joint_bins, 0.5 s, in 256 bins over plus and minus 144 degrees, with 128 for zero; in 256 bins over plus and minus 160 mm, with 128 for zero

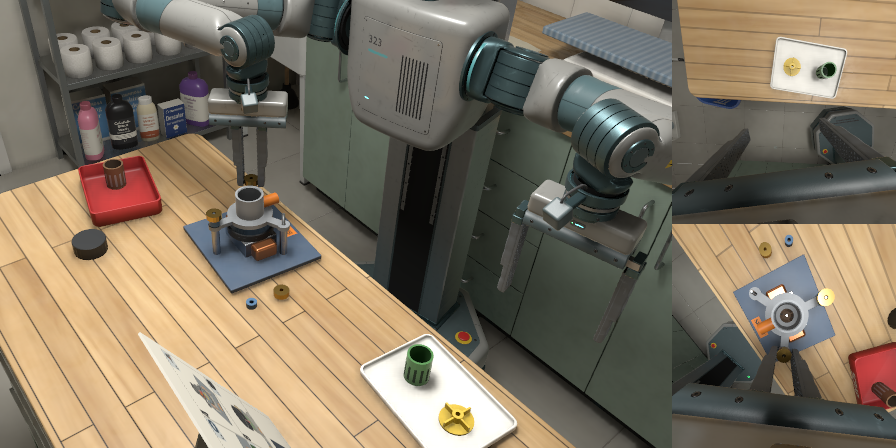R joints 103 25 -88 115 -76 92 -128, 496 -54 104, 0 0 -100, 62 -78 0, 25. L joints 111 75 -88 102 100 -110 29, 500 519 167, 0 -1 -100, 0 -100 1, 128. Torso joints 619. Camera 1188 657 777, -63 -47 -62, -63 78 5

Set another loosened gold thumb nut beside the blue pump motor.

127 128 129 128 128 129 110 0 128 128 128 128 128 128 128 255 128
